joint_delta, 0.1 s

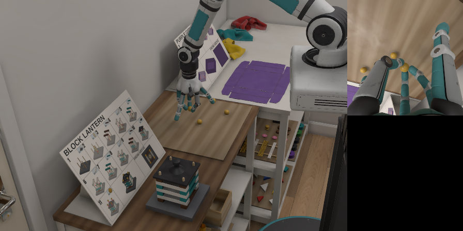R joints 19 56 99 1 24 20, 554 -171 95, 1 0 -100, 77 -64 0, 18, tips 0 -17 147, 97 -32 142, 9 13 147, -11 14 147, -98 -32 141. Torso joints 865. Base. Camera 230 1394 1074, 21 -82 -54, -98 -22 -5

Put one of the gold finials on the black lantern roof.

R469434544495526520485t500506497i505498496m496495497r503496498l503501501 B500500500
